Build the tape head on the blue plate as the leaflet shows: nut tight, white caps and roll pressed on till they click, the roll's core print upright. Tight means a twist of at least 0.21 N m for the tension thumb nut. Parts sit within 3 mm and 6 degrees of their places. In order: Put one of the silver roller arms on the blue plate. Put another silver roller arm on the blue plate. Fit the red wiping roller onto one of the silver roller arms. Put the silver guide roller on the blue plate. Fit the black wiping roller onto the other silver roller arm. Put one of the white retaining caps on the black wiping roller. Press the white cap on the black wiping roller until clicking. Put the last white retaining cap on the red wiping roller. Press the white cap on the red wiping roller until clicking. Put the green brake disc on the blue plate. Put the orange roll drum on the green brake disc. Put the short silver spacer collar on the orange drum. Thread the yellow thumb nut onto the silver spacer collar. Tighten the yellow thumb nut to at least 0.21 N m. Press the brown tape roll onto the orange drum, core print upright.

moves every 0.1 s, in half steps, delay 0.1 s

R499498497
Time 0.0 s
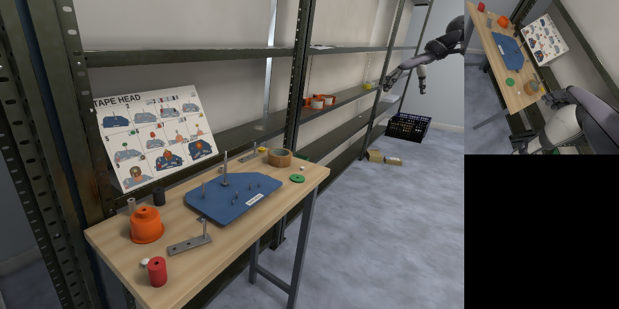C525 R637535453500600500406500535081t513490603i518589604m503590605r489590602e696543410

Rm500499500
Ri498500500m500484499r500491501
Ri496500500m500463488r500464495
Ri496500500m501453468r502446473
Ri497500500m502464463r502456456
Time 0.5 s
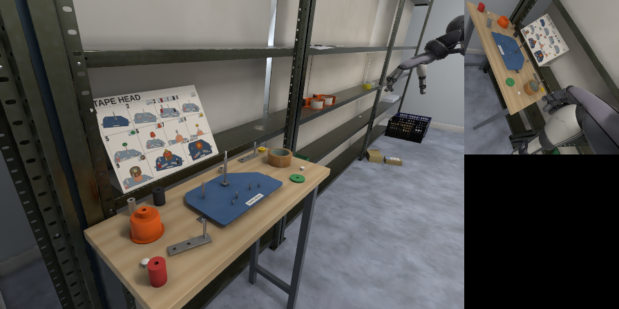C525 R637535453500600500406500535073t513490603i515589604m503562599r489566601e696543410

Rm501484473r502480460
Rm501496488
Rm500499494
Rm500500496r500500498
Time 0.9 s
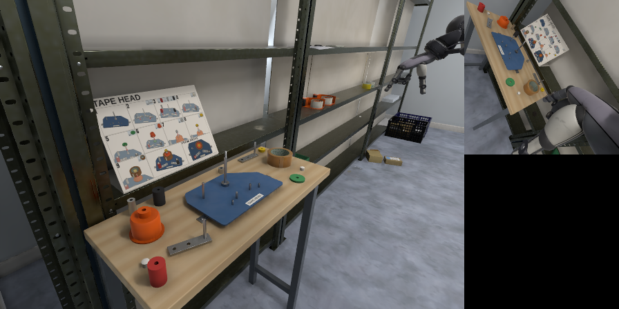C525 R637535453500600500406500534061t513490603i513589604m505537566r491534557e696543410

Rr500500499 B503500500
B510500500
R496500499 B520500499
B530500499
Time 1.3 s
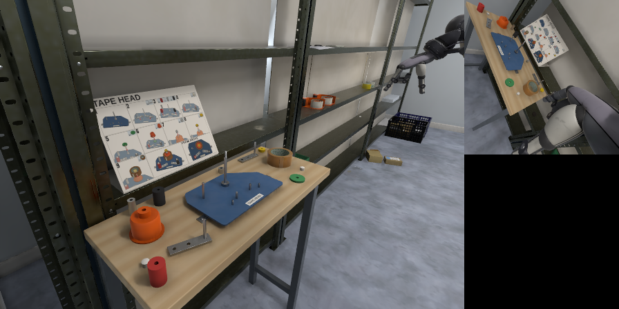C525 R635534454500600500406500534061t513489603i513589604m505537563r491534556e694543410

B539500498
B548500498
B555499498
B561499498
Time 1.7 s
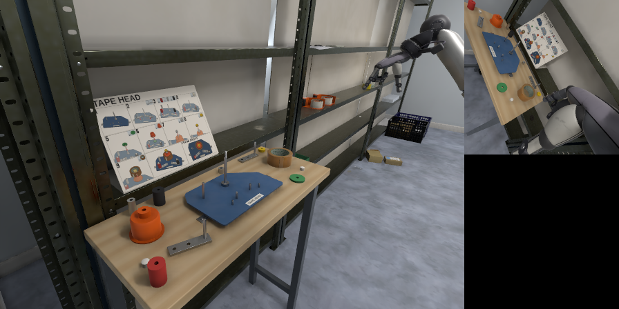C525 R619535460500600500406500535061t513489603i513589604m505537563r491534556e680543416

B566500497
B569500497
B571500497
B571499498
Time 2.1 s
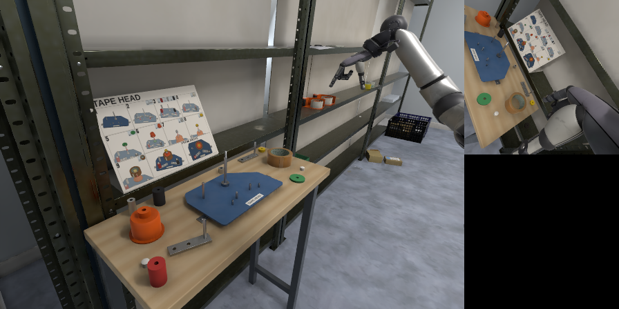C525 R594535470500600500407500536061t513489603i513589604m505537563r491534556e656543425

B570499498
B567500497
B562500497
B556500498
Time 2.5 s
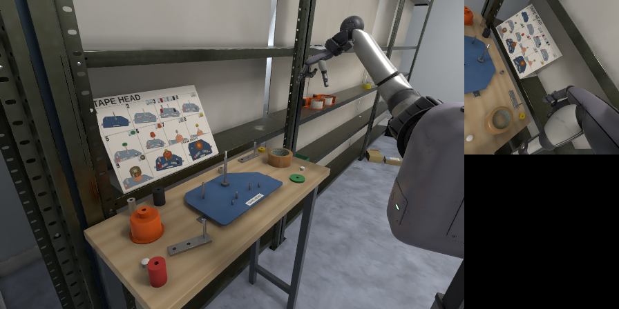C525 R568535482500600500407500537061t513489603i513589604m505537563r491534556e629543436

B550500498
B542500498
B533499499
B523499499
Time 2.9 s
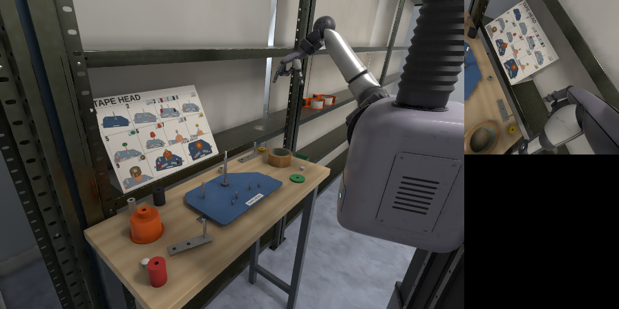C525 R550535489500600500407500537061t513489603i513589604m505537563r491534556e610543443

B513500499
hold
hold
hold
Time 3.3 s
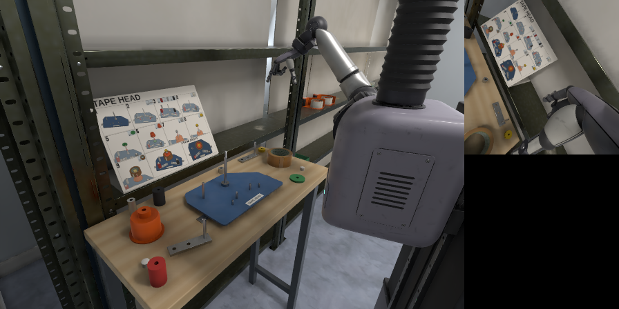C525 R546535491500600500407500537061t513489603i513589604m505537563r491534556e604543446

hold
hold
hold
hold
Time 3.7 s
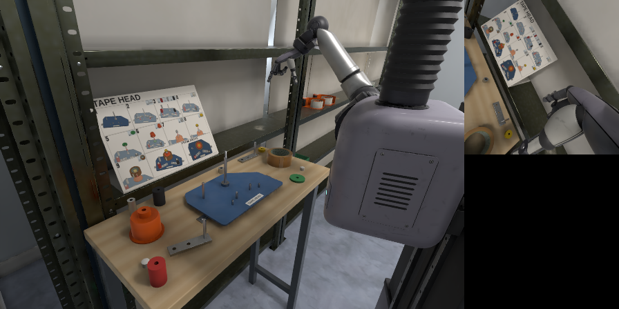C525 R547535491500600500407500537061t513489603i513589604m505537563r491534556e605543446

hold
R487502502500506500500t500507501i500493501
R472508508500512500500t500510499i500489497
R451522515500520500500t500511495i500486491
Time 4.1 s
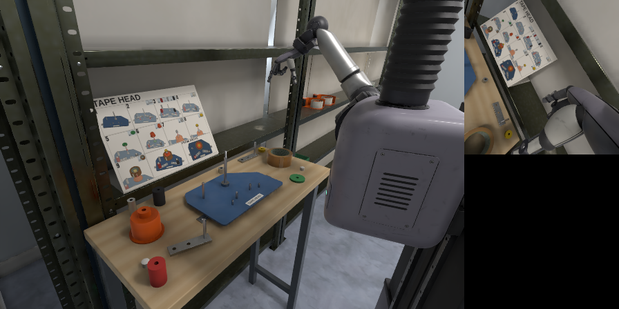C525 R546535491500600500408500538055t513493604i513584605m505537563r491534556e604543446

R434536522500528500500t500512489i500488487
R417548527500536500500t500511488i500490490
R409560531500540500500t500510491i500497495
R414578530502538501500t500504496i500497499
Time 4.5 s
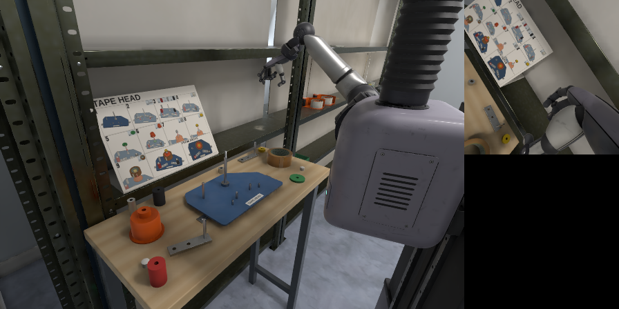C525 R536541495500600499415501552032t513508593i513568592m505537563r491534556e602542447

R426596526502532501500t500503498
R446612518502524501500t500503499i501494499m500500499r500500499
R460622512502516501500t500501500i500499500
R475628506502510501500
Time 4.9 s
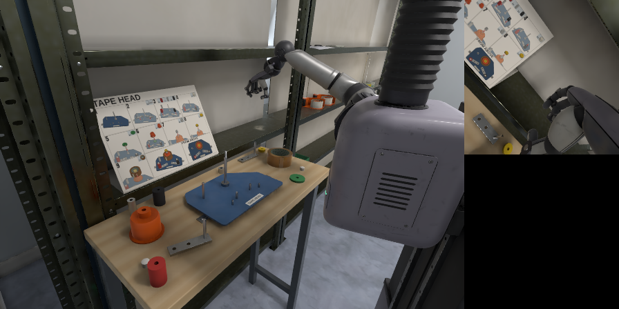C525 R524556499500600500425500566025t513513590i514564591m505537562r491534555e600541448

R482632502500508500500
R489630501i500501500m500500501
R494622500
R496608499
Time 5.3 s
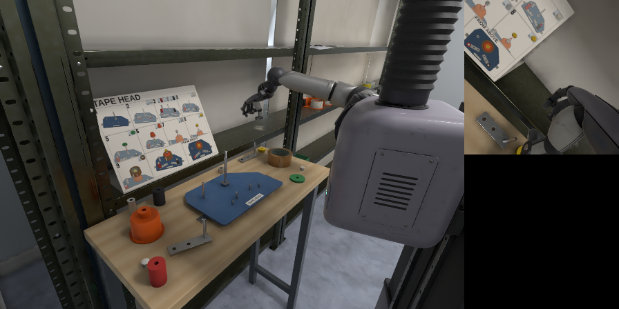C525 R521577500501600500428501569026t513513591i513566592m505537562r491534555e602543447

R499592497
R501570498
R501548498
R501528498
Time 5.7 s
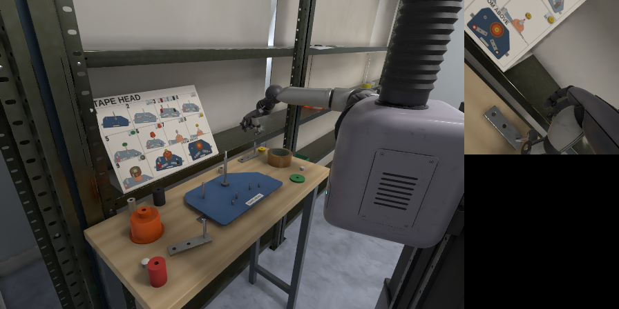C525 R521592500500600500428501570026t513513591i513566592m505537563r491534555e602544446

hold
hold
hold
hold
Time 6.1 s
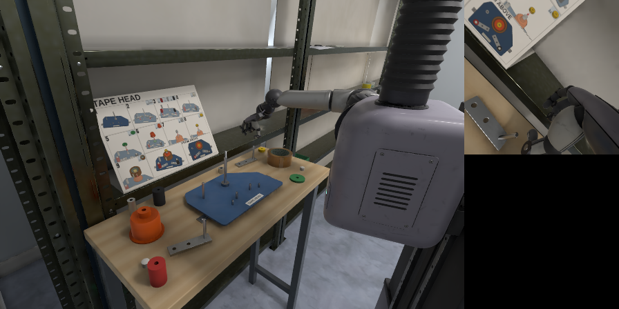C525 R521594500500600500428500570026t513513591i513566592m505537563r491534555e602544447

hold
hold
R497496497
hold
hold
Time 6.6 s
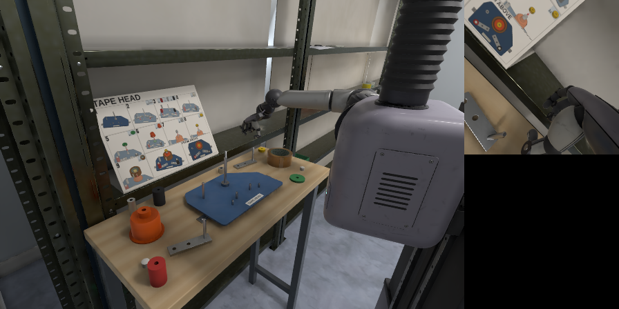C525 R521594500500600500428500570026t513513591i513566592m505537563r491534555e602544446

hold
hold
R499486491502502501500
R496478482502506501500
R490482461502512501500
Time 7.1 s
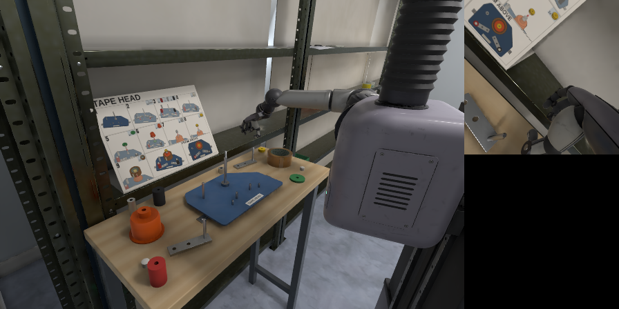C525 R521593499500600500428500570026t513513591i513566592m505537563r491534555e602544447

R484498440500518500500
R482512428500520500500
R483520431500518500500
R487524449500514500500
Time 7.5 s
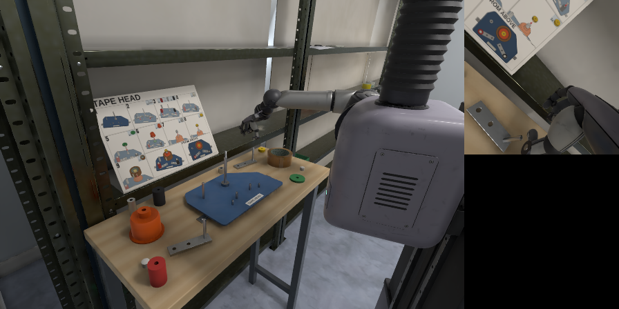C525 R519593491500600500435500576026t513513591i513566592m505537563r491534555e604544446

R493526470
R496520486
hold
hold
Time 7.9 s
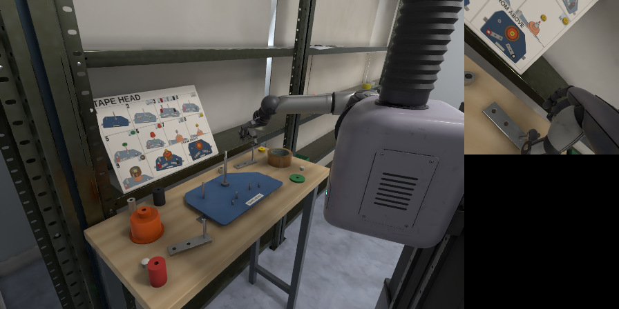C525 R518597486500600500439500579026t513513591i513566592m505537563r491534555e604544446

hold
hold
R498518499
R498540499
R498566499
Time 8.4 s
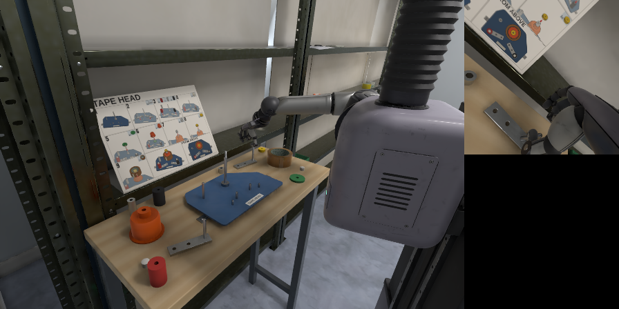C525 R517598486500600500439500579026t513513591i513566592m505537563r491534555e604544446

R498580499
R499584497
R499578497
R501566496
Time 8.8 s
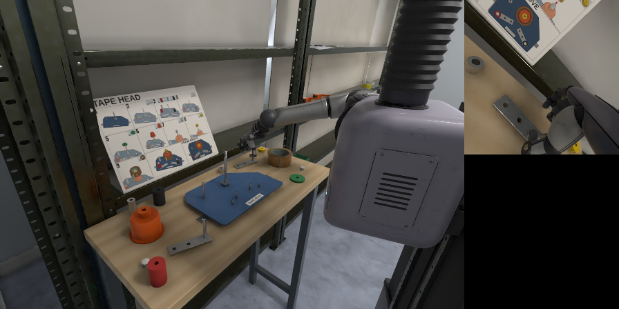C525 R517611486500600500439500579026t513513591i513566592m505537563r491534555e601544447

R501550498
R501530498
hold
hold
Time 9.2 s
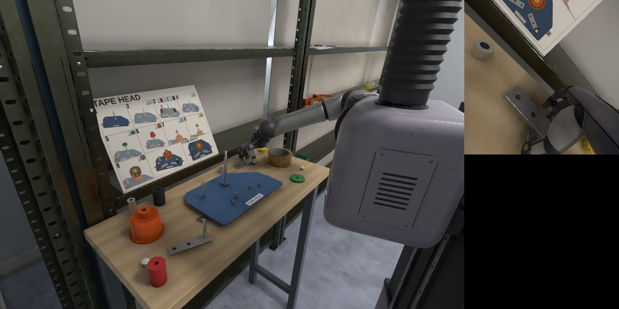C525 R517619486500600500439500579026t513513591i513566592m505537563r491534555e598544448

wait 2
R499502497
R499506497
R499510497
R498512499
